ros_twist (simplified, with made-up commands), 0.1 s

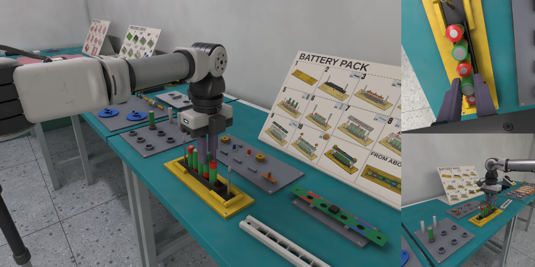R 702 -183 75, 0 -1 -100, 96 29 -1, 17. Base. Camera 506 -689 409, 30 84 -45, 94 -34 -1

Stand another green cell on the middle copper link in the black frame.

twist: {linear: {x: 0.000, y: 0.000, z: -0.023}, angular: {x: 0.00, y: 0.00, z: 0.00}}
gripper: {position: 0.011}
cmd_vel: {linear: {x: 0.000, y: 0.000}, angular: {z: 0.00}}
